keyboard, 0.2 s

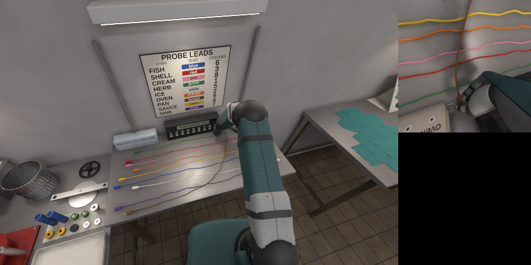R 154 766 727, 39 45 80, -58 79 -17, 0, tips 17 38 124, 16 60 126, 7 45 62. Base. Head 0 48. Camera 1661, 0 74 67, 100 0 0

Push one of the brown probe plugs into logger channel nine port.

> w2
